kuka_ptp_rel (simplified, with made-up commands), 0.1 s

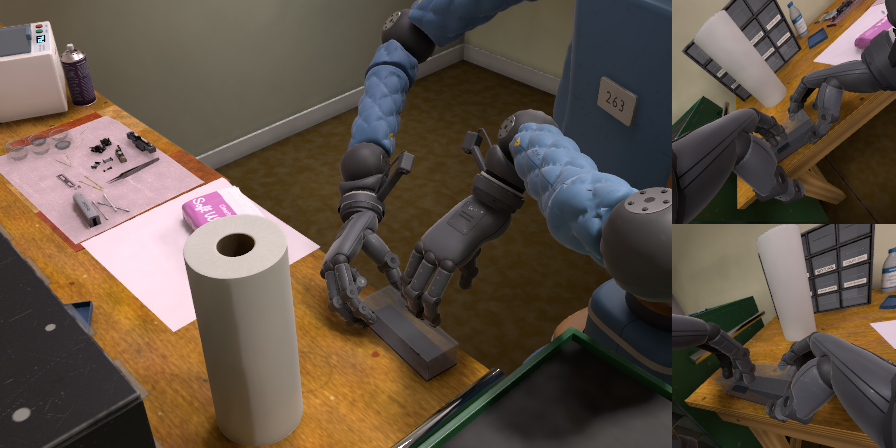R joints 30 51 -58 108 -111 14 -142, 454 -99 798, -9 80 -59, 98 17 9, 45, tips 17 13 124, 26 76 125, 6 73 124, -13 42 57. L joints 83 0 -108 111 39 -100 123, 388 -58 827, 3 0 -100, -99 -13 -3, 65, tips 17 -6 124, 27 -88 125, 6 -88 124, -16 -87 121. Torso joints 324. Camera 831 535 1477, -36 -72 -59, -88 47 -4

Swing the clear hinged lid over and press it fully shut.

R: PTP_REL {A1 -0.05, A2 0.00, A3 0.03, A4 0.03, A5 -0.08, A6 0.00, A7 0.04}
R: GRIP(42.8)
R: SET_thumb({thumb_x 0.0, thumb_y -5.1, thumb_z 0.0})
R: SET_index({index_x 0.0, index_y 3.0, index_z 0.0})
R: SET_middle({middle_x 0.0, middle_y 3.0, middle_z 0.0})
L: PTP_REL {A1 0.86, A2 0.20, A3 1.44, A4 0.95, A5 1.17, A6 -1.10, A7 -0.44}
L: GRIP(89.5)
L: SET_thumb({thumb_x 0.0, thumb_y 5.4, thumb_z 0.0})
L: SET_index({index_x 0.1, index_y -6.5, index_z -0.6})
L: SET_middle({middle_x 0.0, middle_y -7.4, middle_z -0.5})
L: SET_ring({ring_x 0.0, ring_y -5.4, ring_z 0.0})
